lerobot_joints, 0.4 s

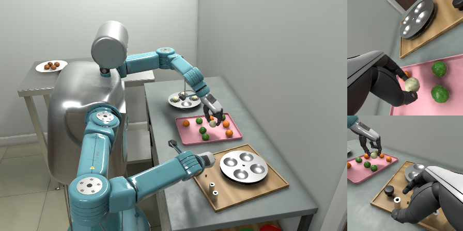R joints 86 99 -80 128 118 -39 12, 408 -278 80, -16 59 -79, 97 25 0, 26, tips 15 18 124, 15 76 126, 6 43 75. L joints 103 24 -88 103 62 -65 32, 554 -1 64, 13 11 -98, -64 77 0, 16, tips 15 -24 124, 15 -65 125, 7 -44 66. Torso joints 195. Base. Camera 211 -1045 793, 13 83 -54, 99 -16 -2
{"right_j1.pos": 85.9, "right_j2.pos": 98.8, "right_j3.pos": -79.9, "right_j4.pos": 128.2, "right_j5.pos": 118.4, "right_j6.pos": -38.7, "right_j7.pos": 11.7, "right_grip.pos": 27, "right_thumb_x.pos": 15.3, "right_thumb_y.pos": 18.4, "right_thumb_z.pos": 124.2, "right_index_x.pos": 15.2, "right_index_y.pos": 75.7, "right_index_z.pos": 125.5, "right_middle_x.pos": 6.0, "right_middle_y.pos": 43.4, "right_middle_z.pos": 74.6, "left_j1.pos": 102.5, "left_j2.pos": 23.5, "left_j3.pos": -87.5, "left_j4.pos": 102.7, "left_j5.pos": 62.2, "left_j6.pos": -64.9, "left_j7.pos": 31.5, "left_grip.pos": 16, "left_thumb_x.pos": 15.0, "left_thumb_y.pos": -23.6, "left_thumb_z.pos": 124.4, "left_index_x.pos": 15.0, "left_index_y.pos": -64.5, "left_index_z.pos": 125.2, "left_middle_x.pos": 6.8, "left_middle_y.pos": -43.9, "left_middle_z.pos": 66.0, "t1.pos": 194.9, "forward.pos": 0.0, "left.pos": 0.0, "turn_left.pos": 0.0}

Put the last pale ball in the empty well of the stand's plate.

{"right_j1.pos": 85.9, "right_j2.pos": 98.8, "right_j3.pos": -80.0, "right_j4.pos": 128.1, "right_j5.pos": 118.3, "right_j6.pos": -38.7, "right_j7.pos": 11.6, "right_grip.pos": 27, "right_thumb_x.pos": 15.8, "right_thumb_y.pos": 18.4, "right_thumb_z.pos": 124.2, "right_index_x.pos": 15.1, "right_index_y.pos": 75.3, "right_index_z.pos": 125.5, "right_middle_x.pos": 6.0, "right_middle_y.pos": 43.4, "right_middle_z.pos": 74.7, "left_j1.pos": 103.7, "left_j2.pos": 41.2, "left_j3.pos": -85.7, "left_j4.pos": 117.0, "left_j5.pos": 66.8, "left_j6.pos": -65.0, "left_j7.pos": 27.4, "left_grip.pos": 0, "left_thumb_x.pos": 15.1, "left_thumb_y.pos": -27.8, "left_thumb_z.pos": 123.4, "left_index_x.pos": 15.2, "left_index_y.pos": -60.3, "left_index_z.pos": 124.2, "left_middle_x.pos": 6.8, "left_middle_y.pos": -44.0, "left_middle_z.pos": 67.6, "t1.pos": 195.1, "forward.pos": 0.0, "left.pos": 0.0, "turn_left.pos": 0.0}
